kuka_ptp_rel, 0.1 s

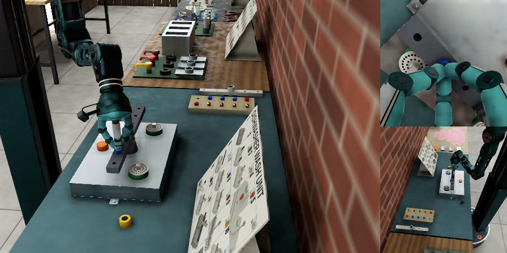R joints 62 -1 106 -13 -66 -159, 226 -328 936, 1 -1 -100, -14 99 -1, 0, tips 0 -6 153, 8 5 153, -7 4 154. Torso joints 840. Base. Camera 335 -1260 1504, 9 87 -49, 99 -10 0

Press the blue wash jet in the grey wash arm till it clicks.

PTP_REL {A1 -0.03, A2 0.09, A3 -0.87, A4 -0.10, A5 0.71, A6 0.23}
